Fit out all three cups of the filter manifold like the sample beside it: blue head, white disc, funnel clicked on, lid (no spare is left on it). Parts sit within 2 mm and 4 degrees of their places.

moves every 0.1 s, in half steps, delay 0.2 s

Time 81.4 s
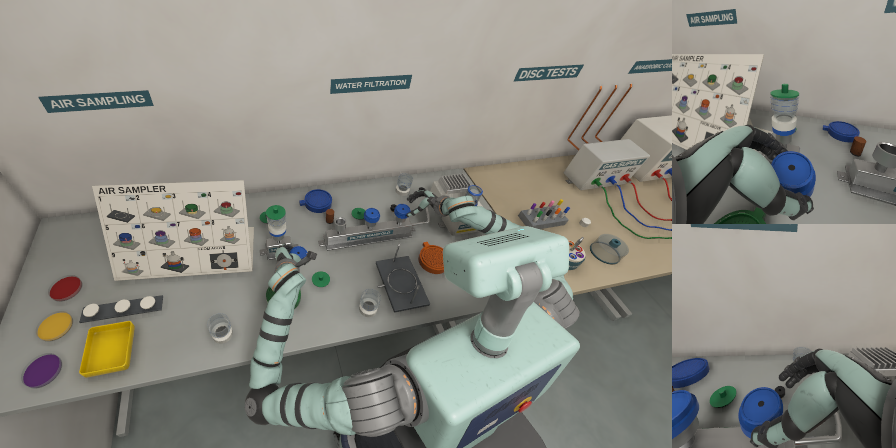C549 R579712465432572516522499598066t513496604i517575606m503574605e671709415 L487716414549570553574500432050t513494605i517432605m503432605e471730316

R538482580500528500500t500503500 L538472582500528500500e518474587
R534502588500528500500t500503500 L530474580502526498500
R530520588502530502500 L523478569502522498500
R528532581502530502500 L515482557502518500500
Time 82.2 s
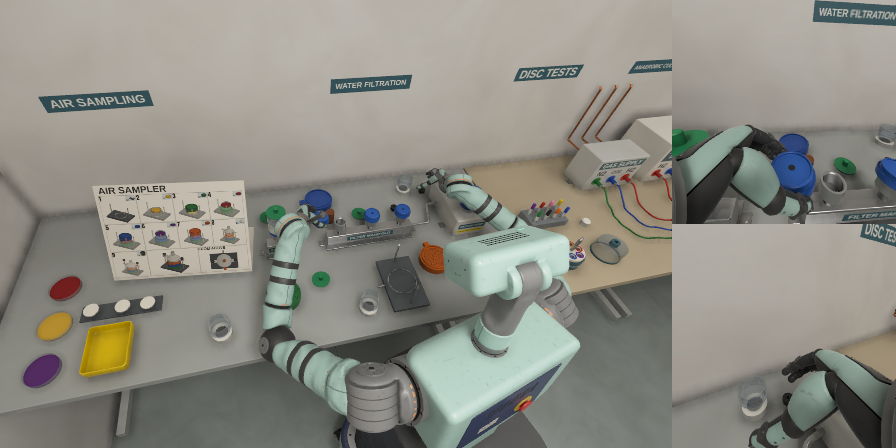C549 R595717500443571542560500580073t513497604i517582606m503581606e662709419 L499708441562570535549500413050t513494605i517432605m503432605e477719342

R507522524502512500500 Lt500485499i500510499
hold
hold
R500498496500500500500
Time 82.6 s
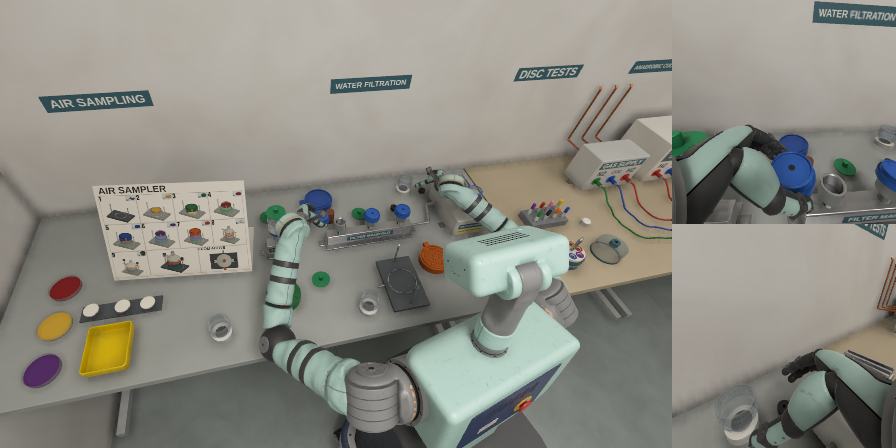C549 R597723507448570548567500574073t513497604i517582606m503581606e658711419 L499708441562570536550500413050t512494604i518432605m503432605e477719342

hold
hold
hold
R498496498 L498496496
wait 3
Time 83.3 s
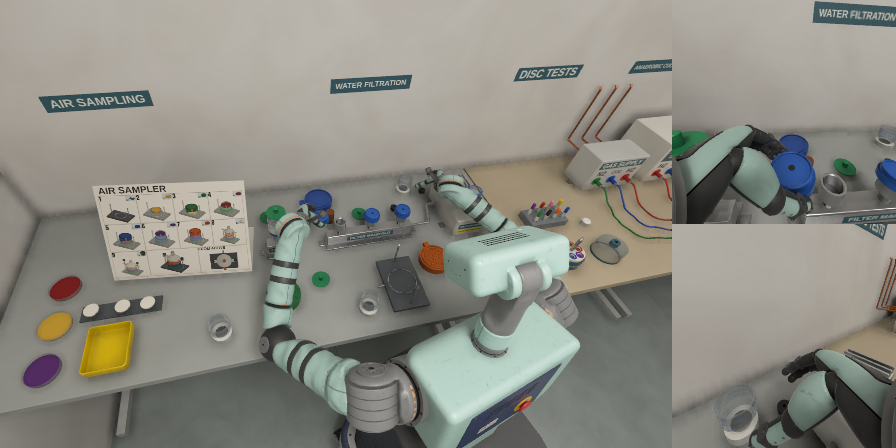C549 R596723507448570548567500574073t513497604i517582606m503581606e658711420 L499708441562570536550500413050t512494604i518432605m503432605e477719342

L519500511500500502500
L541502524498500502500
L555504531498500502500
L558504533498500504500
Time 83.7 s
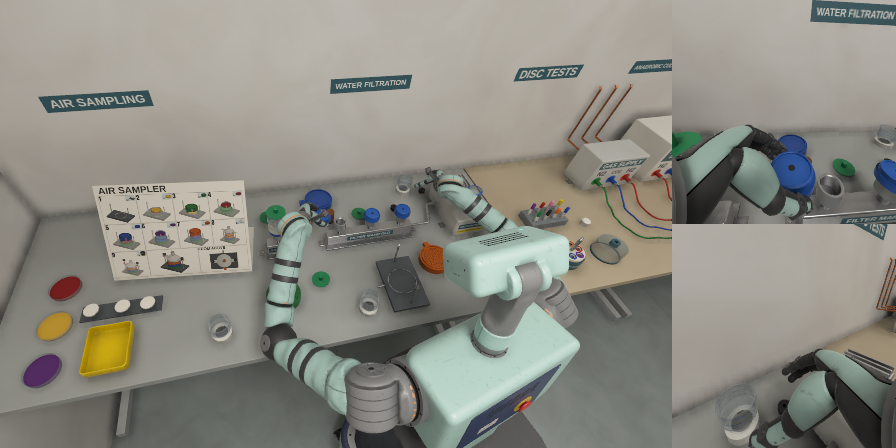C549 R596723507448570548567500574073t513497604i517582606m503581606e658711420 L503709443562570535550500413050t512494604i518432605m503432605e479719345

L551508528
L539510522
L525512513
L516512505500500500500
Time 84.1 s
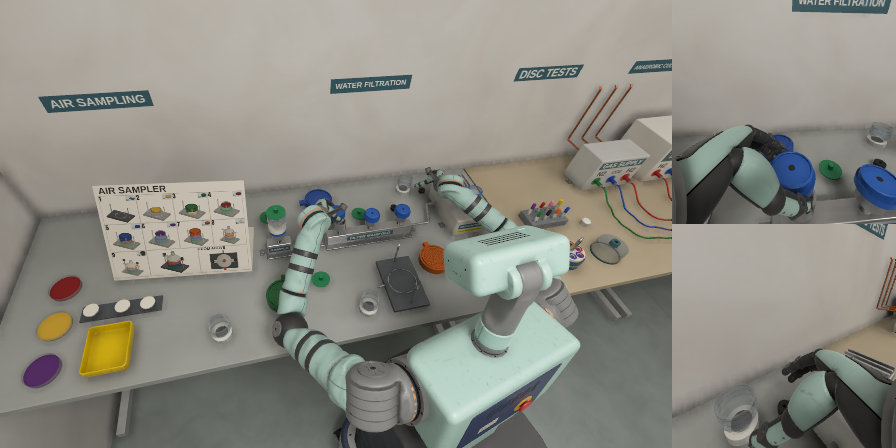C549 R597723507448570548567500574073t513497604i517582606m503581606e658711420 L514712450561572534550499413050t512494604i518432605m503432605e485718352

L506510500
L500508498
L498508496
L498510496
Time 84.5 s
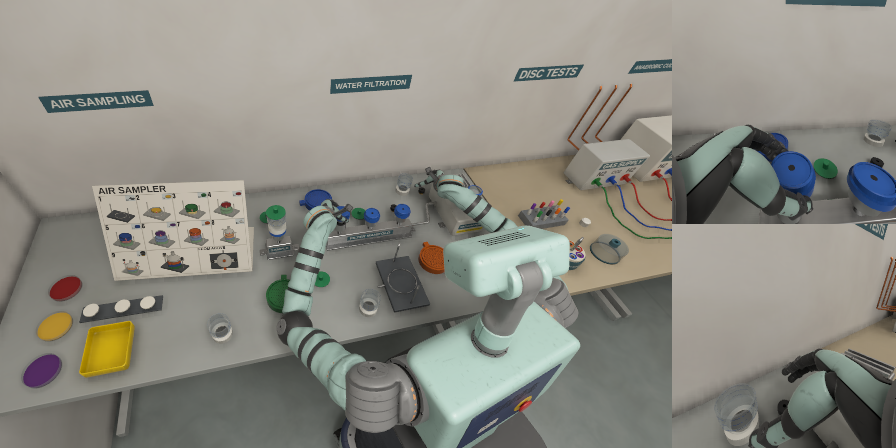C549 R596723507448570548567500574073t513497604i517582606m503581606e658711420 L516715452561572534550499413050t512494604i518432605m503432605e487720352

L500510496
L500508496
hold
hold
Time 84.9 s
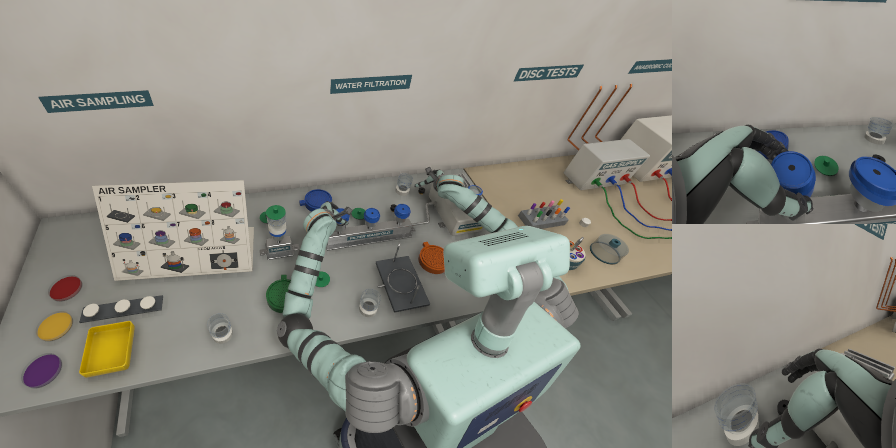C549 R597723507448570548567500574073t513497604i517582606m503581606e658711420 L516718451561572534550499413050t512494604i518432605m503432605e487721351

hold
hold
hold
L500504498502500498500t502486499i499509499
